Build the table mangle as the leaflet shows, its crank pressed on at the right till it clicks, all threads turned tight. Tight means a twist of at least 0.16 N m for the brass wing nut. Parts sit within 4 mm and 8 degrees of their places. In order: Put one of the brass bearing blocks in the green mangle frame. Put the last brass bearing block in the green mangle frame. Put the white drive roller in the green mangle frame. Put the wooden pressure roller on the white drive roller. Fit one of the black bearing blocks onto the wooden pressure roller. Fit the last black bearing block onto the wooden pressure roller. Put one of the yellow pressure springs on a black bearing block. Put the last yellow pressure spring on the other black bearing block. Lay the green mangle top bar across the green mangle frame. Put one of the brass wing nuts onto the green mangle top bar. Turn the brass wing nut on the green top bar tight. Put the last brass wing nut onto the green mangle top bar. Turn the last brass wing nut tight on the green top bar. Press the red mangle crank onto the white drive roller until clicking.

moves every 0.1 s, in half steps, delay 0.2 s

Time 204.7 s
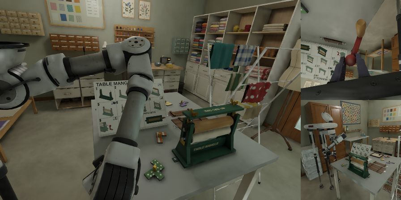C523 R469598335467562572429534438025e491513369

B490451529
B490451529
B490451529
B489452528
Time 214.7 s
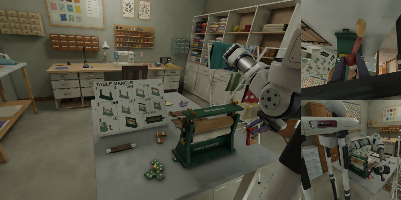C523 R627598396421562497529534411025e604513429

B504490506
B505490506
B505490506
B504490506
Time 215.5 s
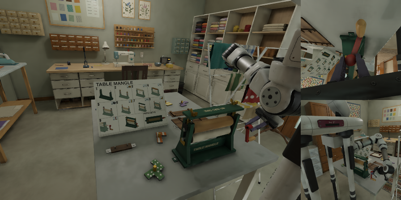C523 R630598403421562495532534412025e606513435

B504491505
B504491505
B504491505
B504491505
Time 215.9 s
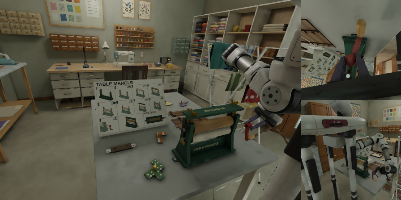C523 R631598406421561493534534412025e607513438

B503492505
B503493504
B502494503
B502495503
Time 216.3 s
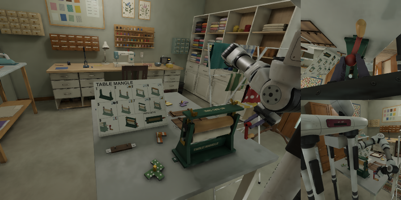C523 R632598409422562492535534413025e608513440

B502496503
B502496502
B502497501
B501498501
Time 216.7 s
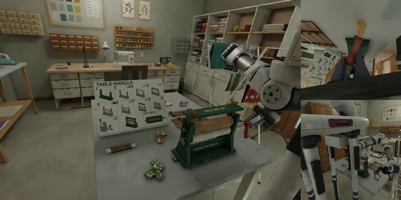C523 R633598410422561492536534413025e608513441

hold
hold
hold
hold
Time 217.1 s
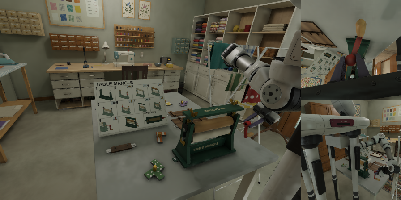C523 R633598410422562492536534413025e608513442

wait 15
R484500495505498506500
R468502490511498512500
R460504487513498516500
R461504486513498516500
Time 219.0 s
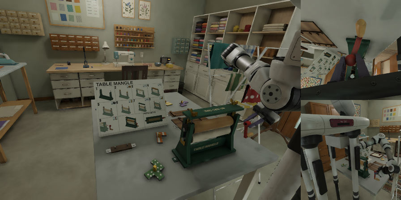C523 R632598410421561492536536414025e608513442

R465502489511498512500
R470500491510498511500
R478500493506498508500
R487502496503500505500
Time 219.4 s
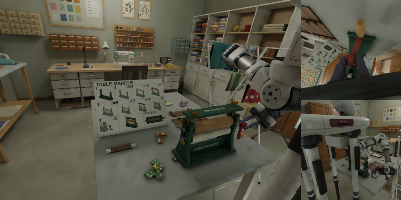C523 R623599407415552496532548418025e610513442

R495500498502500504500
hold
hold
R500500500
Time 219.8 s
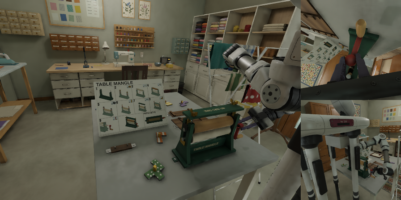C523 R621599407413549497531551420025e611513442

hold
hold
hold
R501500497
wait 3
R490500498
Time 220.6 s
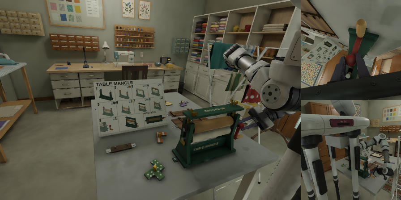C523 R621599406413549497531551420025e611514442

R482498496499500498500
R478498493
R483498493
R487500496
